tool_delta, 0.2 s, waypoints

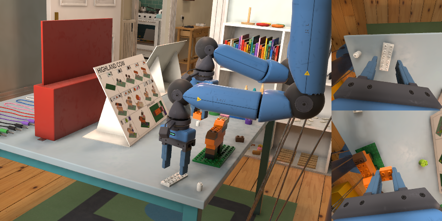R 143 381 1272, -1 100 0, -83 -1 56, 31. L 60 477 1036, 0 100 0, -80 0 60, 52. Base. Camera 520, 2 29 96, 100 -7 0

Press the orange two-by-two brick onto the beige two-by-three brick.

R467464471500500490469 L500500499
